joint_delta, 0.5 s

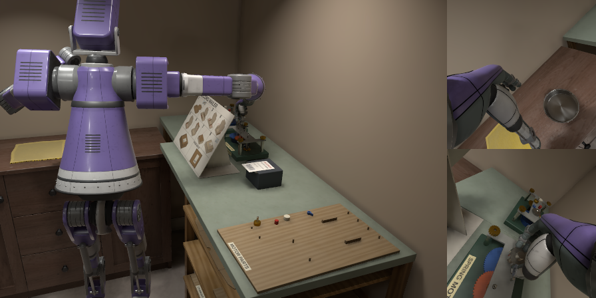R joints 86 83 -87 67 117 -44 -39, 453 -573 138, 1 0 -100, 98 18 1, 33, tips 15 21 124, 24 69 126, 6 70 126, -10 43 56. L joints 68 42 -40 117 44 -99 47, 496 175 245, 0 0 -100, -100 0 0, 96, tips 15 12 123, 21 -106 124, 4 -106 125, -13 -107 122. Torso joints 514. Base. Camera -1258 -285 725, 91 -11 -39, -10 -99 4

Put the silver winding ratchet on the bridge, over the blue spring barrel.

R487494496505502519503485t501515497i499491498m500494498r500500500 B500500500
